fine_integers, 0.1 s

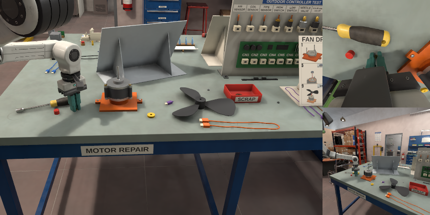R 723 127 892, 0 0 -100, 79 -62 0, 9. Base. Camera -211 -298 1479, 86 8 -51, 11 -99 4
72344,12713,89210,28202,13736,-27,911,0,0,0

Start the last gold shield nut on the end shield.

72328,12665,89628,28192,13724,-10,15,-11,2,-1
